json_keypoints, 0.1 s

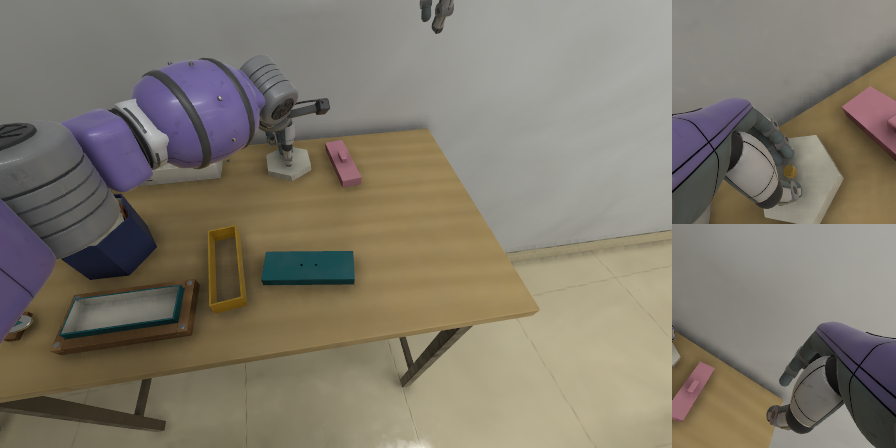R 618 -222 1153, 1 0 -100, 100 0 1, 15, tips 15 26 124, 15 67 125, 6 44 74, -10 40 66. L 698 10 883, 0 0 -100, -100 -6 0, 27, tips 15 -26 125, 23 -68 125, 6 -68 125, -10 -40 66. Base. Camera 169 -12 1284, 62 -10 -78, -16 -99 0
{"right": {"points": [617.0, -221.8, 1272.6, 600.5, -222.2, 1152.5, 635.2, -222.2, 1152.8], "thumb": [14.7, 25.7, 124.3], "index": [15.2, 67.3, 125.3], "middle": [6.4, 43.5, 74.0], "ring": [-9.9, 40.2, 66.1]}, "left": {"points": [698.7, 10.2, 1003.0, 674.9, 8.7, 883.1, 721.8, 11.5, 883.0], "thumb": [15.4, -25.8, 124.6], "index": [23.4, -67.7, 125.5], "middle": [5.9, -67.8, 125.3], "ring": [-10.0, -40.3, 66.2]}, "base": [0.0, 0.0, 0.000]}

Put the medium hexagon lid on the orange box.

{"right": {"points": [616.6, -221.8, 1273.0, 600.2, -222.3, 1152.9, 634.9, -222.2, 1153.1], "thumb": [14.8, 25.6, 124.3], "index": [15.2, 67.4, 125.3], "middle": [6.3, 43.5, 74.1], "ring": [-9.9, 40.2, 66.2]}, "left": {"points": [698.8, 10.1, 1000.2, 675.2, 8.6, 880.3, 722.2, 11.4, 880.2], "thumb": [15.0, -25.0, 124.8], "middle": [5.9, -67.5, 125.2]}, "base": [0.0, 0.2, 0.000]}
